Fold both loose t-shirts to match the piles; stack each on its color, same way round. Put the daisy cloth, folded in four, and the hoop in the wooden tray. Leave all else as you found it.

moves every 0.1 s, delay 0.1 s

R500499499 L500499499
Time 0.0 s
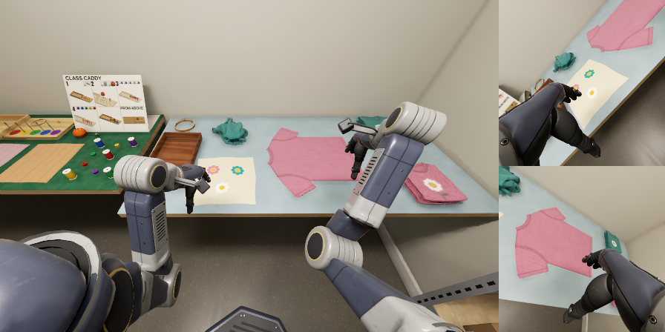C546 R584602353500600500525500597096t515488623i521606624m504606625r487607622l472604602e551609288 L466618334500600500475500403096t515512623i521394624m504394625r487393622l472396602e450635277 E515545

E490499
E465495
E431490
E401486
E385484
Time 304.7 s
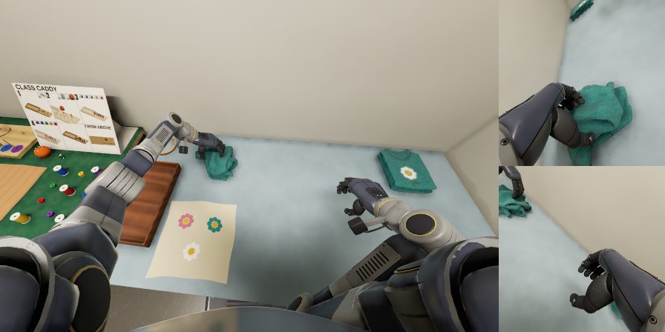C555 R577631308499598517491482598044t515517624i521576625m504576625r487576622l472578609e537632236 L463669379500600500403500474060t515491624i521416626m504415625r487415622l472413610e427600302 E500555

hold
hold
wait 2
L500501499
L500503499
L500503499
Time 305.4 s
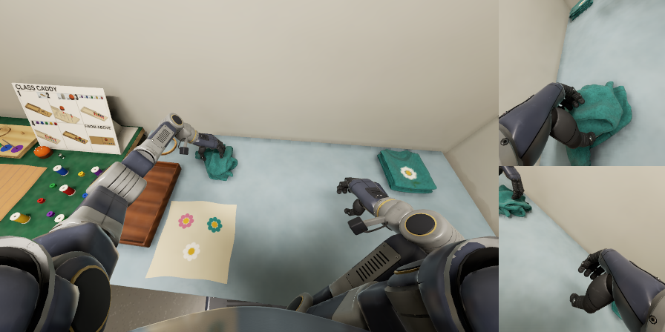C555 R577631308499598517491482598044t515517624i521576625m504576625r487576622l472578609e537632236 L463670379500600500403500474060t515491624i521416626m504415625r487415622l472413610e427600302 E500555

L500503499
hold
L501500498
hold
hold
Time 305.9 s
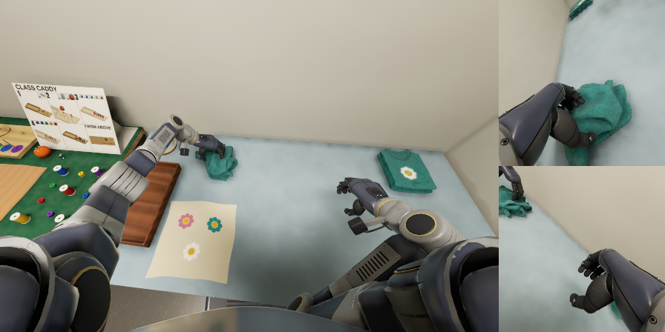C555 R577631308499598517491482598044t515517624i521576625m504576625r487576622l472578609e537632236 L463672379500600500403500474060t515491624i521416626m504415625r487415622l472413610e428600302 E500555

L500500499t500496500i500503500m500504500r500504500l500503500
Lt500495500i500504500m500505500r500505500l500504500
L500500499t500495500i500505500m500505500r500505500
L500501499t500496500i500505500m500505500r500505500l500503500
Lt500496500i500505500m500505500r500505500l500503500
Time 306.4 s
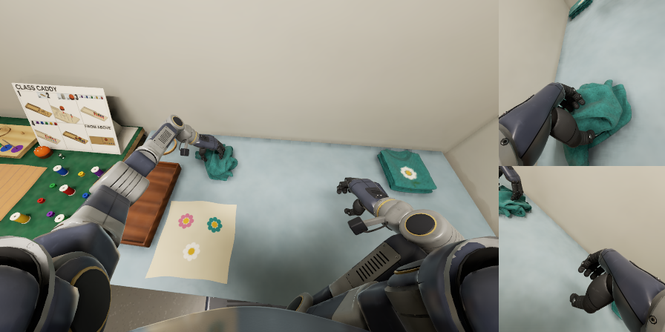C555 R577631308499598517491482598044t515517624i521576625m504576625r487576622l472578609e537632236 L463672379500600500403500474052t515487624i521420626m504420626r487420622l472417610e429600302 E500555

L501500498t500496500i500506500m500505500r500505500l500503500
L501500498t500496500i500506500m500505500r500505500l500503500
L500501498t500496500i500506500m500506500r500505500l500503500
L500501499t500496500i500506500m500506500r500505500l500503500
L500501499t500495500i500506500m500506500r500505500l500503500
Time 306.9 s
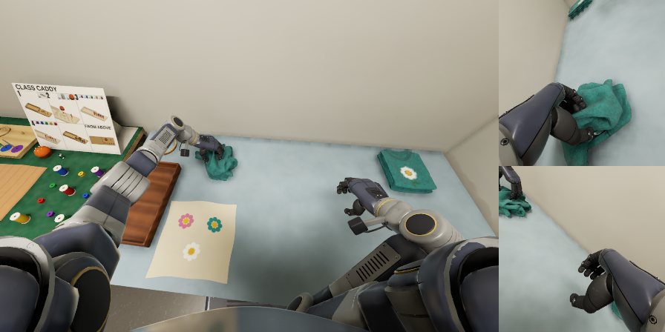C555 R577631308499598517491482598044t515517624i521576625m504576625r487576622l472578609e537632236 L463673379500600500403500474038t515481625i521429626m504428626r487427622l472422610e429600303 E500555

Lt500495500i500507500m500506500r500505500l500504500
L500500498t500495500i500507500m500506500r500505500
L500501498t500495500i500507500m500506500r500505500l500504500
Lt500495500i500507500m500506500r500505500l500504500
L501501499t500494499i500507499m500506499r500505500l500505500
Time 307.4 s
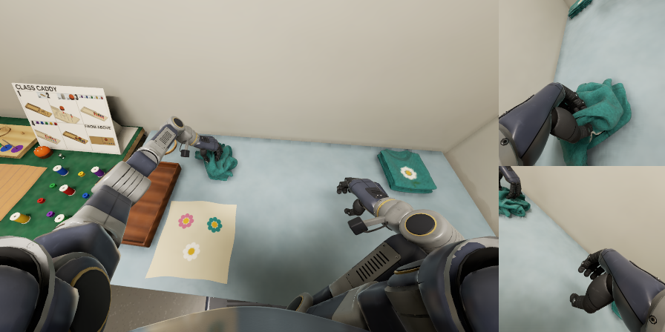C555 R577631308499598517491482598044t515517624i521576625m504576625r487576622l472578609e537632236 L463674379500600500403500474022t515475625i521439626m504437626r487435622l472428610e429600303 E500555

Lt500494499i500508499m500507499r500506500l500506500
L500500499i500507499m500506499r500506500l500506500
L500501499t499495500i500507499m500506500r500506500l501506500
Lt500494500i500507499m500506500r500506500l501506500
Lt500498499i499507498m500506499r500506500l500506500
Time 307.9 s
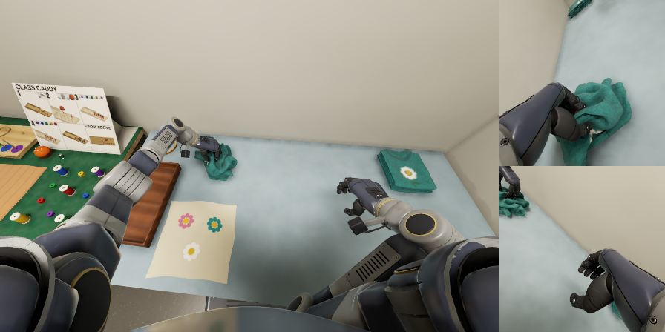C555 R577631308499598517491482598044t515517624i521576625m504576625r487576622l472578609e537632236 L463675379500600500403500474011t515472625i522447626m504445626r487444622l472437610e430600303 E500555

L500499498t500498499i499506498m501507499r501507499l500506499
Lt501481495i499508497m501505497r501506499l500511499
Lt503468490i498512495m501506496
Lt504460484i498517492m501508495
hold
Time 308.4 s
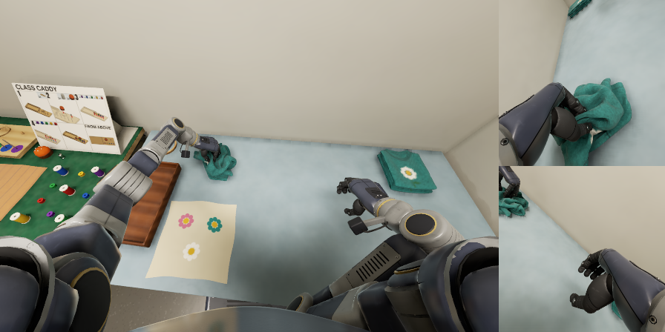C555 R577631308499598517491482598044t515517624i521576625m504576625r487576622l472578609e537632236 L463675379500600500403500474007t515472625i520451625m504449625r488451622l472450609e430600303 E500555

Li500519491
L500499499t504463484i499520491m500510495
hold
hold
L500494499500499500500t504463484i497521490m501511494
L500489498500499499500
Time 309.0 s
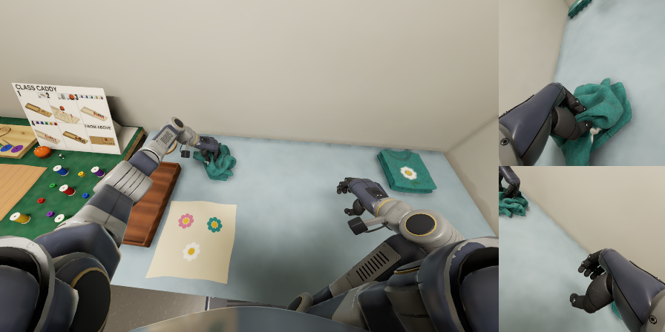C555 R577631308499598517491482598044t515517624i521576625m504576625r487576622l472578609e537632236 L463675379500600500403500474005t515470625i521450626m504449626r487451622l472451609e430600303 E500555

L500486498501498498500
L500483498501498498500t503462484
L500479498501497497500
L500475498501497497500
L501473498501497497500e485497493
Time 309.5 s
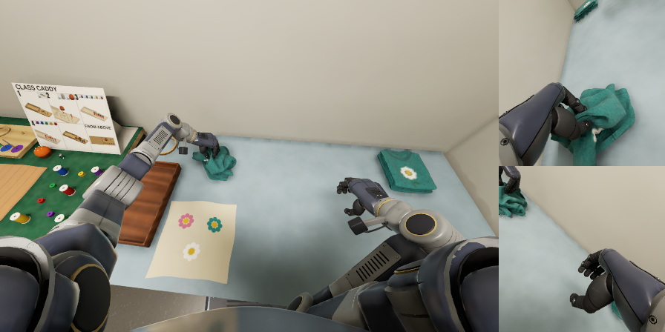C555 R577631308499598517491482598044t515517624i521576625m504576625r487576622l472578609e537632236 L463667379504600501405504470005t516469625i522450626m507449626r487451622l472451609e424602299 E500555

L501470498501496496500e485496493
L502467498502495495500e485498492
L502464498502495495500
L503463497502495494500
L504462496503494493500
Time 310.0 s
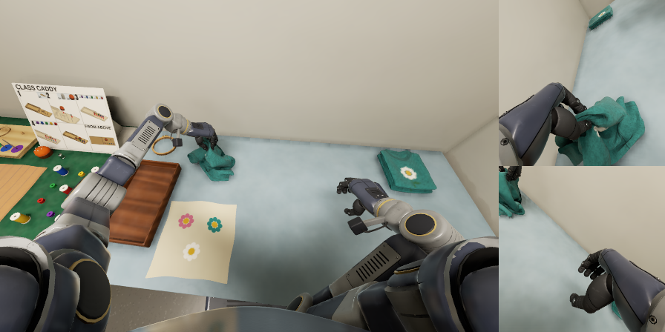C555 R577631308499598517491483598044t515517624i521576625m504576625r487576622l472578609e537632236 L464650379511599505408512463005t516469625i522450626m507449626r487451622l472452609e416601295 E500555

L506462495504494493500
L507462494505494492500
L509462493505494492500e490503488
L511463491505494492500e491502489
L513463491505494492500e494504490
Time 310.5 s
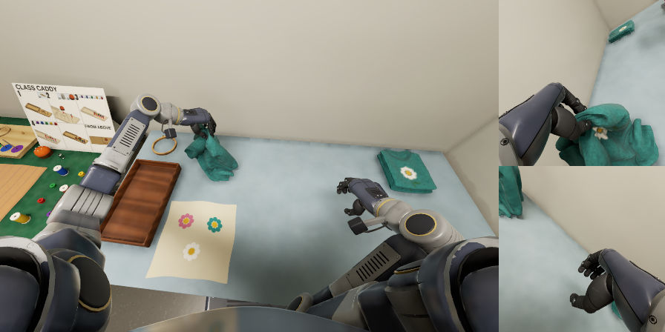C555 R577631308499598517491482598044t515517624i521576625m504576625r487576622l472578609e537632236 L467630377523596514415527454005t516469625i522450626m508449626r487451622l472452609e410603288 E500555

L513466491504494492500e496505492
L509479494502496495500
hold
L501499499
hold
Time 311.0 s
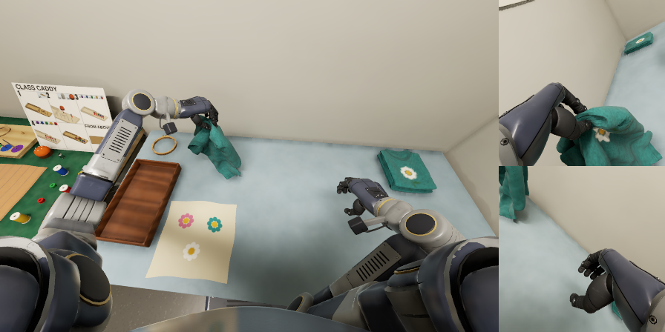C555 R577630308499598517491482598044t515517624i521576625m504576625r487576622l472578609e537632236 L472616374531593522423538449005t515469625i522450626m508448626r487451622l472452609e408604285 E500555

hold
hold
hold
L501499499501500500500
hold
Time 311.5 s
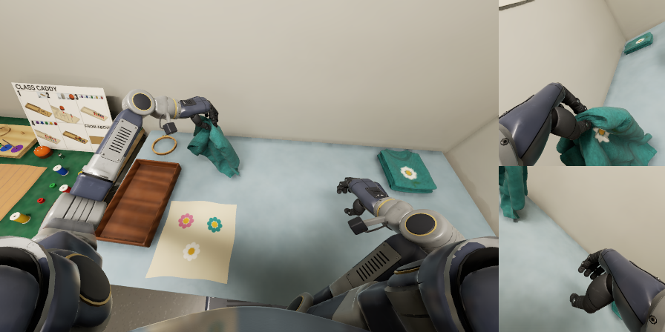C555 R577630308499598517491482598044t515517624i521576625m504576625r487576622l472578609e538632236 L473616374531593522423538449005t515469625i522450626m508448626r487451622l472452609e408604285 E500555

hold
hold
hold
hold
hold
hold
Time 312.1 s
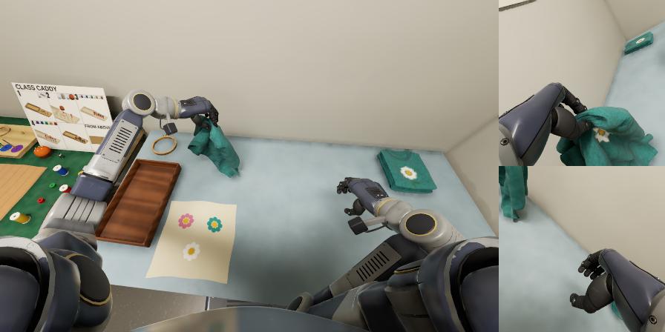C555 R577631308499598517491482598044t515517624i521576625m504576625r487576622l472578609e538632236 L473616374531592522423538450005t515469625i522450626m508448626r487451622l472452609e408604285 E500555

hold
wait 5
R502499499501499501500 L504498497500502500500
R503498499502497501500 L507495495500504500500
R505497499502495501500 L511493493500506500500
R506496499503494502500 L515491491500507500500
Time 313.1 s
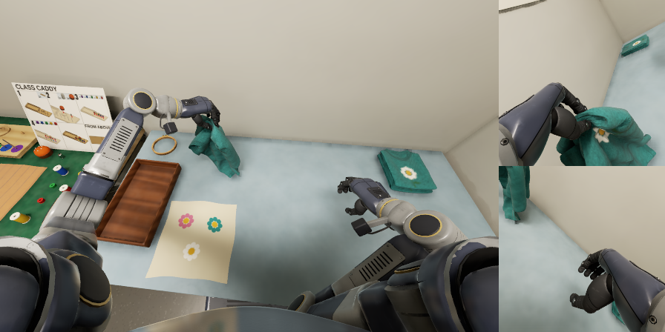C555 R577630308497598519488481597044t515517624i521576625m504576625r487576622l472578609e539633236 L475615373532592521421538453005t515469625i522450626m508448626r487451622l472452609e408604285 E500555

R507495498504492502500 L519489488499509500500
R508495498505491502500 L522488486499511500500
R509495499506490502500 L523489485500512500500
R509495499506490502500 L523490485500512499500
R509494499505490502500 L523491484499511499500e505492510
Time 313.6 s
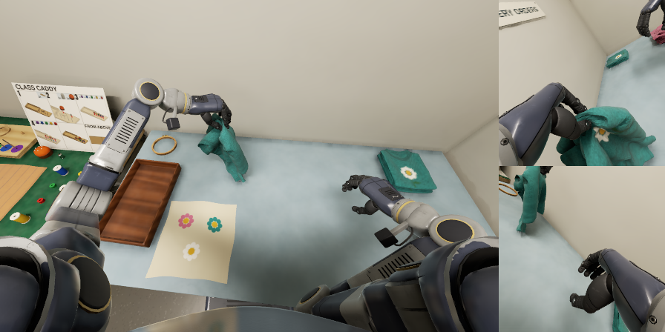C555 R581627308490596527474472592044t515517624i521576625m504576625r487576622l472578609e547635240 L486610366535593514413538468005t516469625i522449626m508448626r487451622l472452609e410601290 E500555

R508494499505490503500 L523492483499510500500
R508494499505490503500 L524492482500509501500
R508495499506491502500 L524492481500508501500
R508495499506491502500 L524493480500508501500
R508494499505490502500 L523494480500508501500
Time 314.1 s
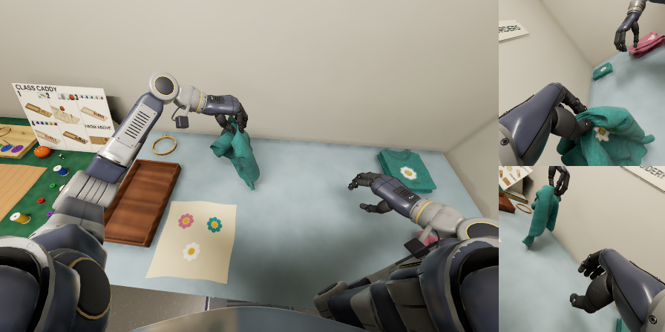C555 R585625309480592534459461583044t515517624i521576625m504576625r487576622l472578609e557636242 L498606357536593506408536483005t517469625i522449626m508449626r487451622l472452609e413598295 E500555

R508494499505490502500 L524494479500508501500
R508495499505490503500 L523494479500507500500
R507496499505492502500 L521496480500507500500e506496507
R505496500504493502500 L517497483500506501500
R503496500503495501500 L513497487500504500500
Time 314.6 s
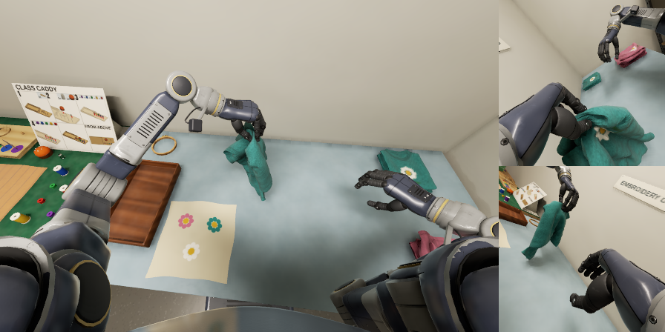C555 R589622309471588538447452570044t515517624i521576625m504576625r487576622l472578609e567635244 L511604347535594501406535496005t517469625i522449626m508449626r488451622l472452609e417597299 E500555

R502497499502496501500 L509498490500503500500
L504499494
R500499499
hold
hold
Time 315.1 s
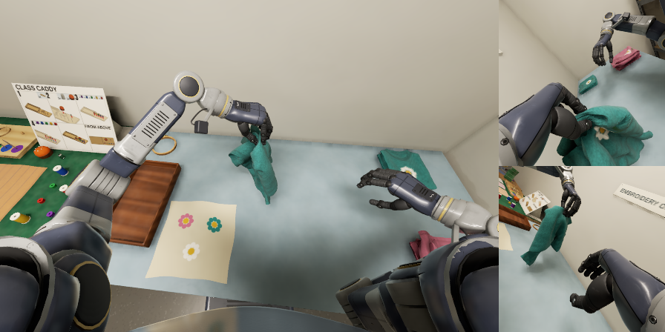C555 R590621309467586538445450566044t515517624i521576625m504576625r487576622l472578609e571635245 L514603343534594500406534500005t517469625i522449626m508449626r488451622l472452609e419596301 E500555

hold
hold
hold
hold
hold
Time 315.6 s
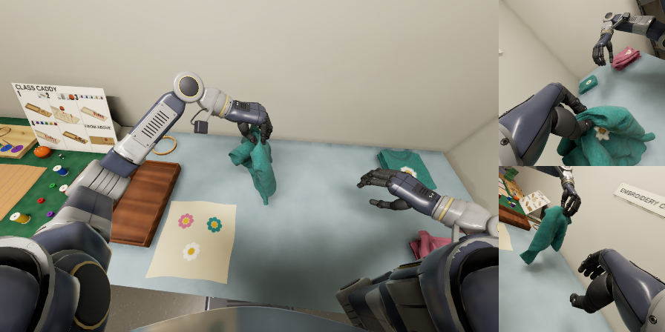C555 R590621309467586538445450567044t515517624i521576625m504576625r487576622l472578609e571635245 L514603343534594500406534499005t517469625i522449626m508449626r488451622l472452609e419596301 E500555

hold
hold
hold
hold
hold
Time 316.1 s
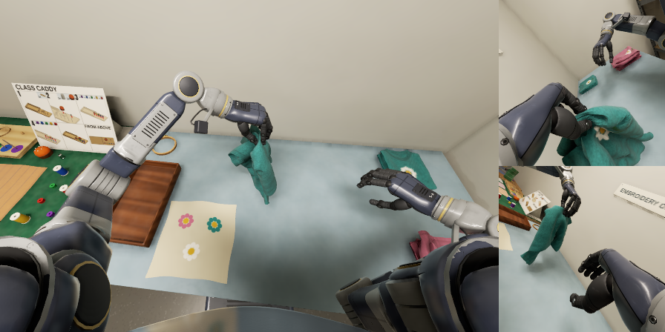C555 R590621309467586538445450567044t515517624i521576625m504576625r487576622l472578609e571635245 L514603343534594500406534499005t517469625i522449626m508449626r488451622l472452609e419596301 E500555

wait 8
L498500499
L497500499 B500499500
L496499499 B500497499
L495499498 B500496499
L494499498 B500495499
L492499499 B500493498
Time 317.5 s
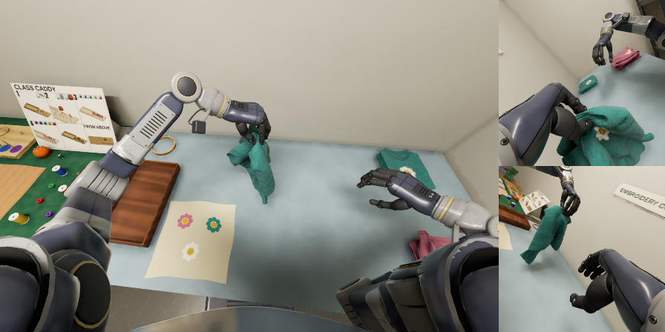C555 R590621309467587538445450567044t515517624i521576625m504576625r487576622l472578609e571635245 L513603343534594500406534499005t517469625i522449626m508449626r488451622l472452609e419596300 E500555

L490499500 B499492498
L489499499500499500500 B499491498
L488499498 B500490497
L486500499 B500489497
L485500501 B499488497
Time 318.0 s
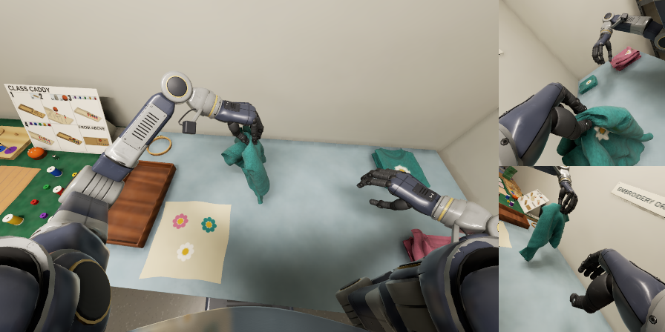C555 R590621309467586538445450567044t515517624i521576625m504576625r487576622l472578609e571635245 L507603343534594501406534499005t517469625i522449626m508449626r488451622l472452609e416598298 E500555

L484499500 B499487497
L483499498500499500500 B500486496
L483499498e490499492 B500486496
L482500500 B499485496
L481499500500499500500 B499485496
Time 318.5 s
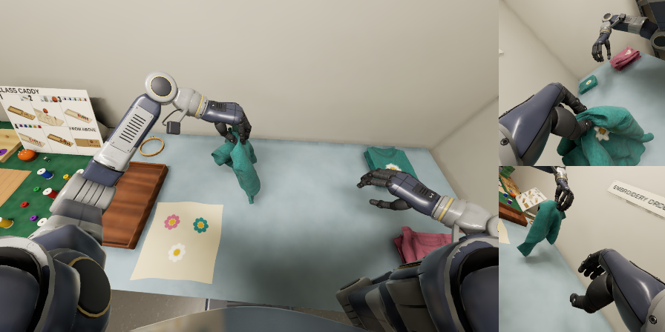C555 R590621309467586538445450567044t515517624i521576625m504576625r487576622l472578609e571635245 L498603344535594501406535497005t517469625i522449626m508449626r488451622l472452609e412599294 E500555

L480499498 B500484496
L480499498 B500484496
L480500500 B499483496
L479500499500499501500 B499483496
L479499498 B499483495
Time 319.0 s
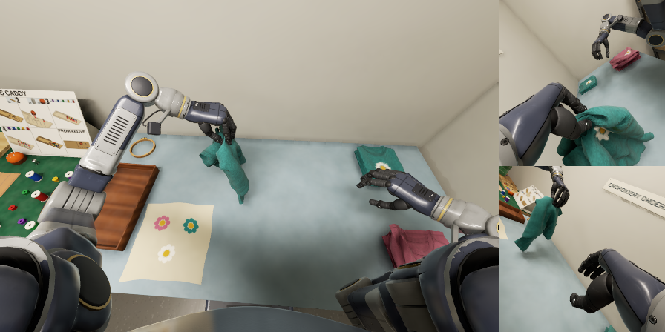C555 R590621309467587538445450567044t515517624i521576625m504576625r487576622l472578609e571635244 L488603344535594501406535496005t517469625i522449626m508449626r488451622l472452609e408600289 E500555

L480499498500499500500e491499492 B499483495
L480499499 B499483496
L479499499 B500484496
L480499499500499500500 B500484496
L480500499 B500484496
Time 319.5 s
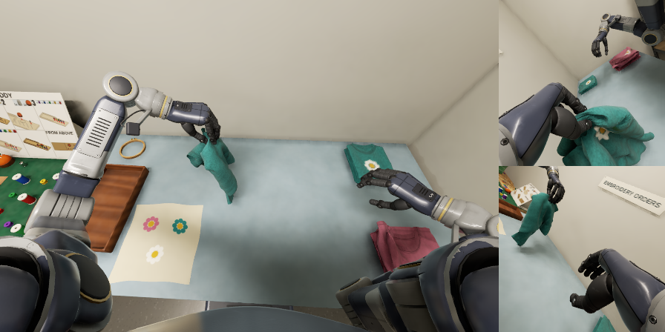C555 R590621309467586538445450567044t515517624i521576625m504576625r487576622l472578609e571635245 L476603344534594502406534495005t517469625i522449626m508449626r488451622l472452609e403600285 E500555

L482499499 B499485496
L483499498 B499486496
L483499498500499500500 B499486496
L483499498e494497494 B500487497
L485499499 B500488497
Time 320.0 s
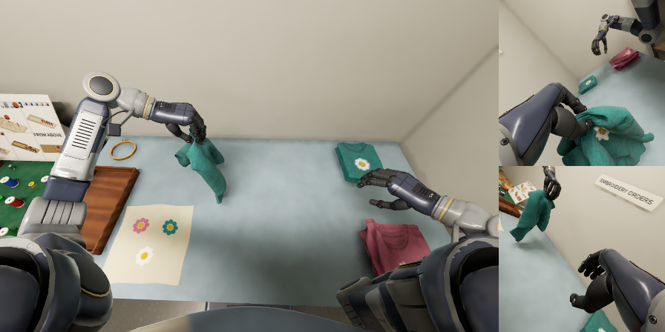C555 R590621309467586538445450567044t515517624i521576625m504576625r487576622l472578609e571635245 L466603344534594502406535493005t517469625i522449626m508449626r488451622l472452609e401600281 E500555

L486500499 B500489497
L487500498 B499489497
L489499498500499500500 B499491498
L491499498 B500492498
L492499498 B500493498
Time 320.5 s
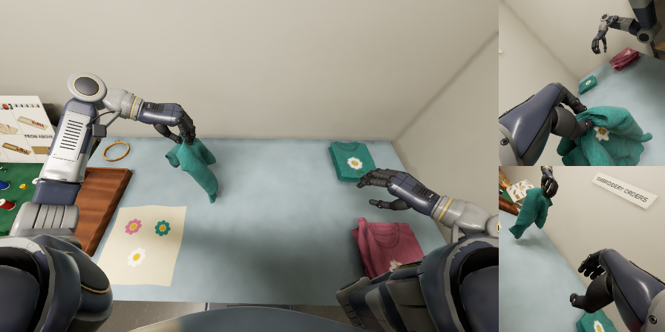C555 R590621309467587538445450567044t515517624i521576625m504576625r487576622l472578609e571635245 L459603343534594502406535492005t517469625i522449626m508449626r488451622l472452609e399600278 E500555

L493500499 B500494498
L495500499 B500496499
L496499499 B500497499
L497499499
hold
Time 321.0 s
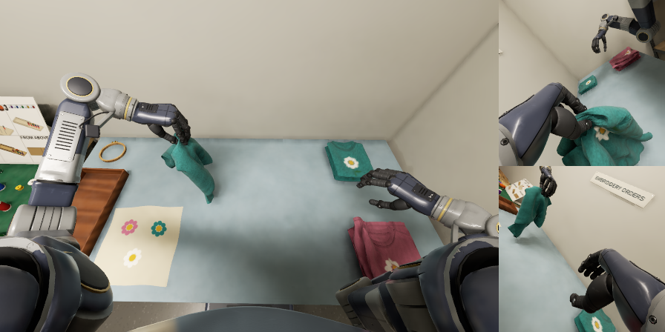C555 R590621309467587538445450567044t515517624i521576625m504576625r487576622l472578609e571635245 L456603343534594502406534492005t517469625i522449626m508449626r488451622l472452609e398600277 E500555

hold
hold
L500499499501500500500
hold
hold
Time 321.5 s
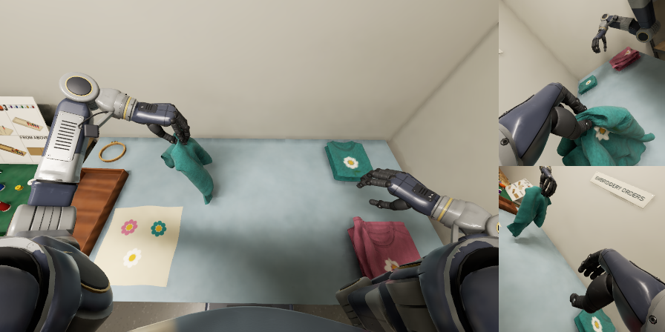C555 R590621309467587538445450567044t515517624i521576625m504576625r487576622l472578609e571635245 L456603343534594503406534492005t517469625i522449626m508449626r488451622l472452609e399600277 E500555

hold
hold
hold
hold
hold
hold
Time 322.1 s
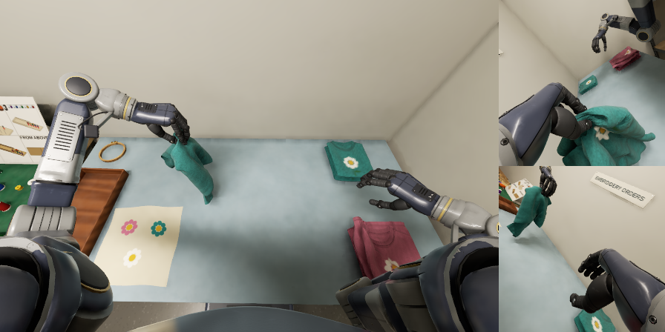C555 R590621309467587538445450567044t515517624i521576625m504576625r487576622l472578609e571635245 L456603343534594503406535492005t517469625i522449626m508449626r488451622l472452609e398600277 E500555

hold
L502503498500500501500
L504507497500500502500
L507509496500500502500
L508511496500500503500
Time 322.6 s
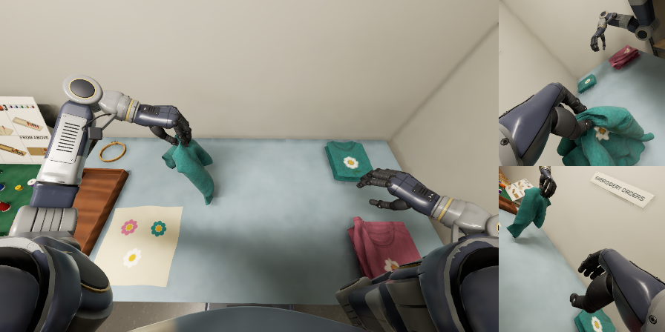C555 R590621309467587538445450567044t515517624i521576625m504576625r487576622l472578609e571635245 L457605343533594503406533492005t517469625i522449626m508449626r488451622l472452609e399600277 E500555

L509514495500500503500
L511516495500500504500
L514518495500500505500
L516520495500500505500
L519522495499500505500e505505501
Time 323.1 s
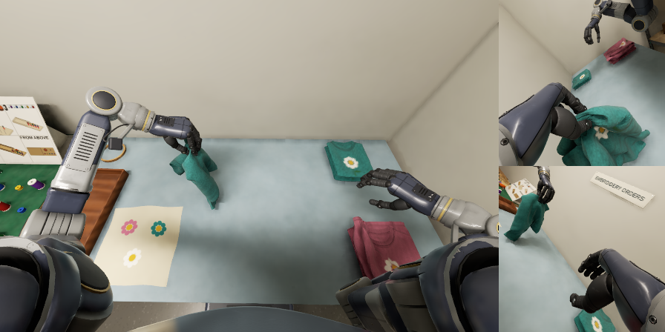C555 R590621309467587538445450567044t515517624i521576625m504576625r487576622l472578609e571635245 L463615341525597503404525492005t517469625i522449626m508449626r488452622l472452609e401604276 E500555

L521523496499500506500e505504502
L522523496500500506500e507505504
L524522496500500505500e508506505
L524522496500500505500
L525521497500500506500
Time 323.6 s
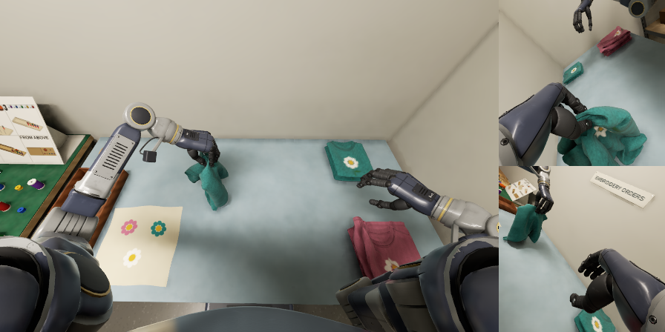C555 R590621309467587538445450567044t515517624i521576625m504576625r487576622l472578609e571635245 L474627339515599501402515491005t517469625i522449626m508449626r488452622l472452609e404607277 E500555

L525521497500500506500
L526521496500500505500
L525521497500500505500
L525521497500500506500
L524522497500500505500
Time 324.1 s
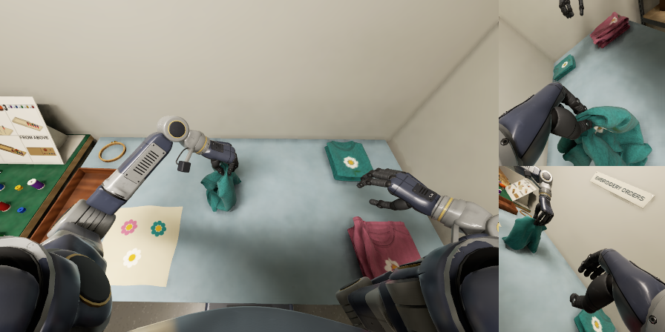C555 R590621309467587538445450567044t515517624i521576625m504576625r487576622l472578609e571635245 L487639338504600500401504491005t517469625i522450626m508449626r488452622l472452609e410609282 E500555

L524522497500500505500e513500512
L524521497500500505500e514498513
L524521498500500505500e516499513
L525522497500500505500
L525522498500500505500
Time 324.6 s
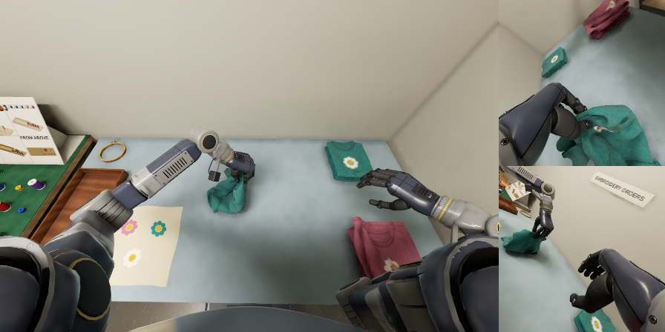C555 R590621309467587538445450567044t515517624i521576625m504576625r487576622l472578609e571635245 L501652337494600499401494491005t517469625i522450626m507449626r488452622l472452609e418610288 E500555

L525521498500500505500
L524521498500500505500
L524521498501500504500
L525520499501500504500
L524518499500500504500
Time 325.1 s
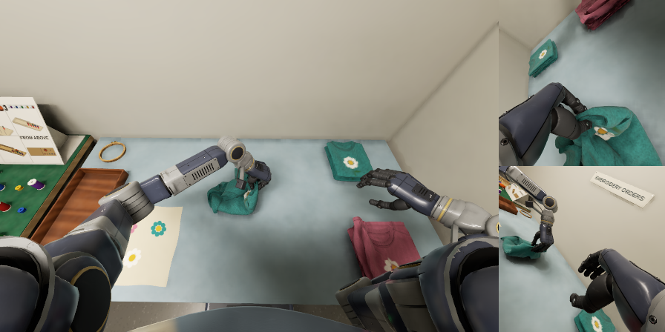C555 R589621309467587538445450567044t515517624i521576625m504576625r487576622l472578609e570635245 L514664337485599499402485491005t517469625i522450626m507449626r488452622l472452609e430610295 E500555

L521516499500500504500
L519515499500500503500
L517513499500500503500e520495509
L514511499
L512509499500500502500
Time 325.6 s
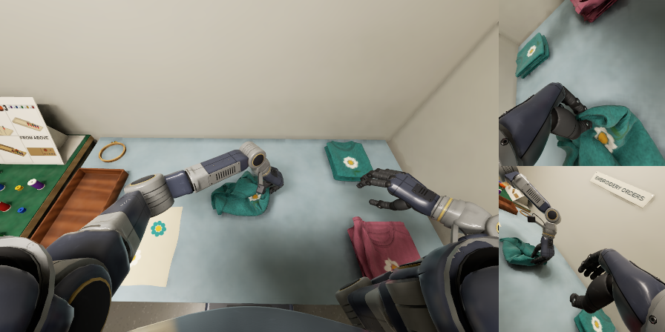C555 R589621309467586538445450567044t515517624i521576625m504576625r487576622l472578609e570635245 L525673337478597498403478491005t517469625i522450626m507449626r488452622l472452609e442609300 E500555

L509507498
L507505499501500501500
L504503499
hold
hold
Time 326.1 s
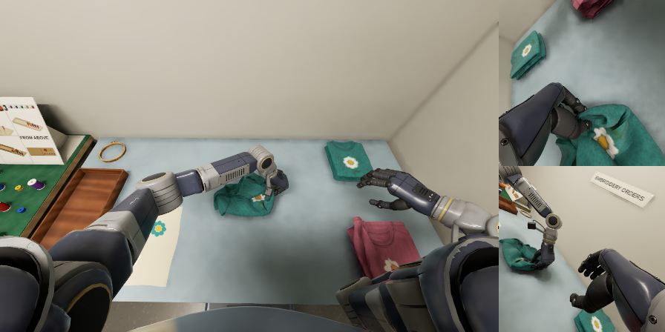C555 R589621309467586538445450567044t515517624i521576625m504576625r487576622l472578609e570635245 L529676337476597498403476491005t517469625i522450626m507449626r488452622l472452609e449608302 E500555

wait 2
L499499499t502466486i497516492m497509495r499498500l499497501
Lt500485495i499499499m497495499r499489501l497487503
Lt498508499i500482501m499480501r499473501l498475502
Lt499518500i499474500m500478500r499473500l501475500
Lt499521500i499476498m500483498r501482499
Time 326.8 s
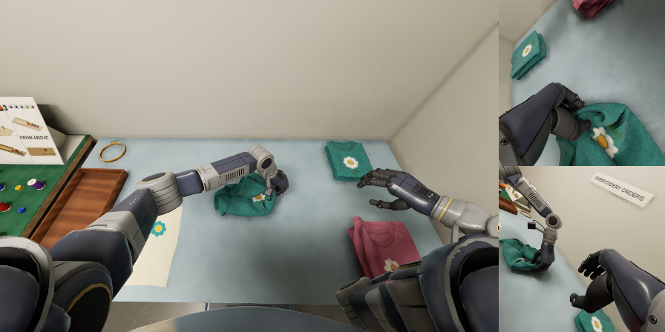C555 R589621309467586538445450567044t515517624i521576625m504576625r487576622l472578609e570635245 L529676337476597498403476491019t516471624i522438627m505436626r486433623l470432612e448608302 E500555

Lt500512500i499487499m499488499r501492499l502492498
Lt500503500i500496500m500494500l501495499
Li500501500
Lt500499500i500501500
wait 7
L499496499
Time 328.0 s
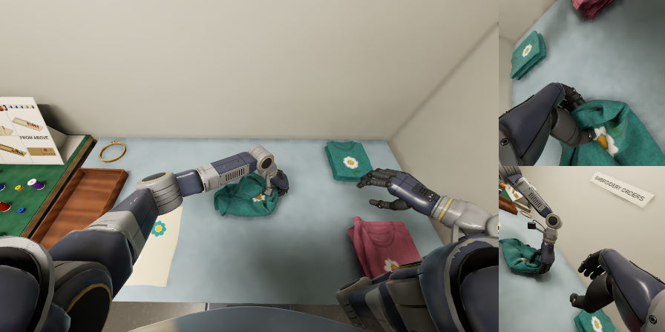C555 R589621309467586538445450567044t515517624i521576625m504576625r487576622l472578609e570635245 L529676337476597498403476491050t515486625i521420626m504421625r487420622l472418610e448608302 E500555

L499491499500500499500
L500485499500500498500
L500480499500500498500
L499475499500500497500
L499472499500500497500
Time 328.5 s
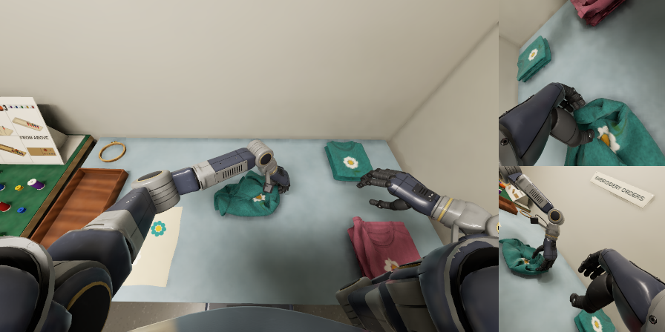C555 R589621309467586538445450567044t515517624i521576625m504576625r487576622l472578609e570635245 L529669337478598498403478491050t515486625i521420626m504421625r487420622l472418610e447607302 E500555

L497471499500499496500e489493504
L495470498501496495500
L487470497501494495500
L478470495501493495500
L470471494501492495500
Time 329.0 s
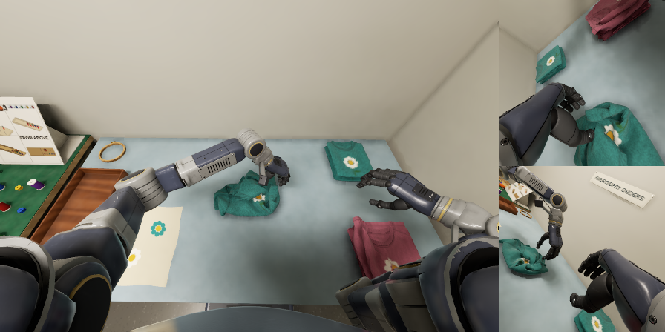C555 R589621309467586538445450567044t515517624i521576625m504576625r487576622l472578609e570635245 L526653336487599499402487485050t515486625i521420626m504421625r487420622l472418610e439605302 E500555

L464473493501492495500
L460477492501492495500e464507477
L458482492501492495500e465508472
L459488492500492495500e470510468
L462494493500491496500
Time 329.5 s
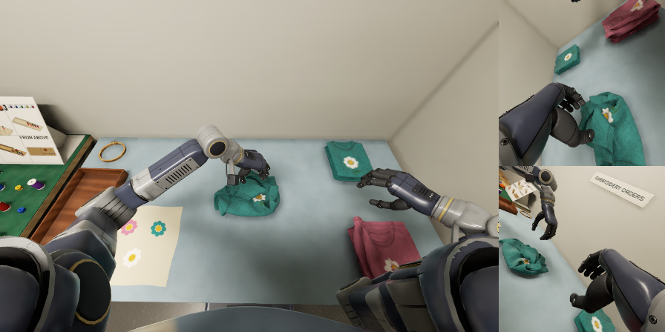C555 R590621309467586538445450567044t515517624i521576625m504576625r487576622l472578609e571635245 L506640333498600500405498469050t515486625i521420626m504421625r487420622l472418610e420610290 E500555

L463498494501491497500
L464500494501492498500
L463500494501492499500
L462500494501491499500e487506466
L462501495501491498500
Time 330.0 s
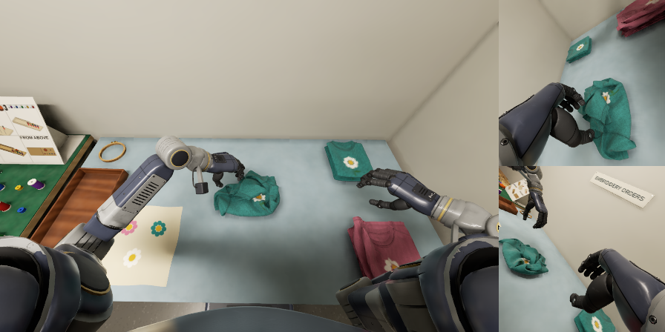C555 R590621309467586538445450567044t515517624i521576625m504576625r487576622l472578609e571635245 L486640330503600502411504454050t515486625i521420626m504421625r487420622l472418610e410616270 E500555

L462502495500492498500
L463502495500492499500
L465502495501493499500
L470503496501494499500
L474503497500494499500
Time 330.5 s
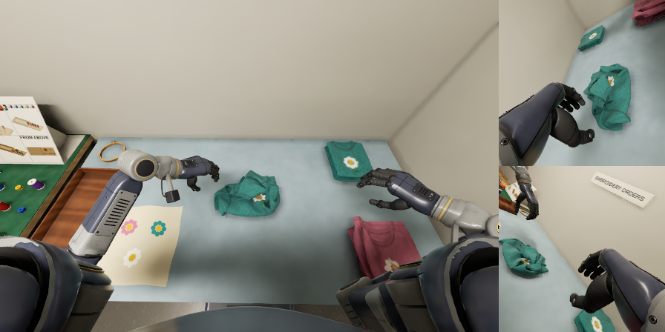C555 R590621309467586538445450567044t515517624i521576625m504576625r487576622l472578609e571635245 L467641328506600505419508441050t515486625i521420626m504421625r487420622l472418610e407620251 E500555

L479502497500496500500
L483502497500497500500
L489501498500498500500e498498492
Le498498497
hold
